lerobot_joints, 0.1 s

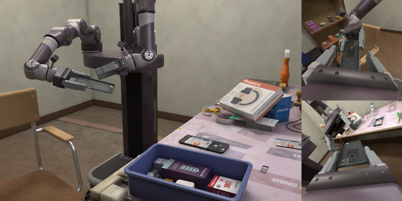R joints -17 74 15 34 -111 -95 -110, 475 158 162, -53 81 -26, 84 47 -27, 76. L joints 36 0 69 96 -86 -71 174, 428 199 195, 68 -66 -30, -73 -58 -36, 94. Torso joints 670. Camera 1339 1031 423, -81 -51 -28, -53 85 -1
{"right_j1.pos": -17.3, "right_j2.pos": 74.3, "right_j3.pos": 15.3, "right_j4.pos": 33.8, "right_j5.pos": -111.3, "right_j6.pos": -94.6, "right_j7.pos": -110.5, "right_grip.pos": 81, "left_j1.pos": 36.4, "left_j2.pos": 0.0, "left_j3.pos": 69.1, "left_j4.pos": 95.7, "left_j5.pos": -85.6, "left_j6.pos": -70.6, "left_j7.pos": 173.6, "left_grip.pos": 100, "t1.pos": 669.6}

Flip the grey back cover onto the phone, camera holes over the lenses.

{"right_j1.pos": -17.3, "right_j2.pos": 75.4, "right_j3.pos": 12.1, "right_j4.pos": 36.9, "right_j5.pos": -111.4, "right_j6.pos": -94.4, "right_j7.pos": -85.6, "right_grip.pos": 77, "left_j1.pos": 36.1, "left_j2.pos": 0.1, "left_j3.pos": 69.1, "left_j4.pos": 95.7, "left_j5.pos": -85.3, "left_j6.pos": -70.6, "left_j7.pos": 173.5, "left_grip.pos": 100, "t1.pos": 669.5}
